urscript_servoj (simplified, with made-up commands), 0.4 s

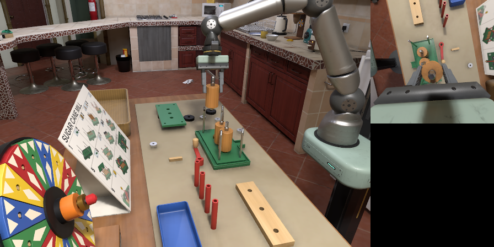R joints 33 22 18 89 14 74 -104, 543 -97 261, 4 34 -94, 99 -12 0, 49. Torso joints 506. Base. Camera 848 803 592, -20 -87 -45, -98 22 1
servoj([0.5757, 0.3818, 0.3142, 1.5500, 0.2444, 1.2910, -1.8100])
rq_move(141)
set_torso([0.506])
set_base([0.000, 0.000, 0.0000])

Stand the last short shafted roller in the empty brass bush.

servoj([0.6609, 0.3996, 0.3122, 1.6588, 0.2077, 1.2510, -2.0708])
rq_move(165)
